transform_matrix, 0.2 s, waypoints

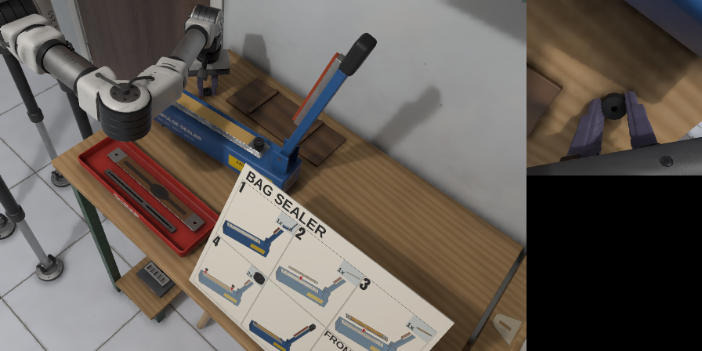R 515 307 819, 0 0 -100, -72 -70 0, 24. Base. Camera 1092 -437 1725, -26 53 -81, 83 55 9
matrix: 0.696 -0.718 -0.004 0.515 -0.718 -0.696 0.000 0.307 -0.003 0.003 -1.000 0.819; gripper: 0.024
base: 0.000 0.000 0.000

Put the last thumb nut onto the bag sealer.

matrix: 0.720 -0.694 0.000 0.514 -0.694 -0.720 0.002 0.299 -0.001 -0.001 -1.000 0.846; gripper: 0.000
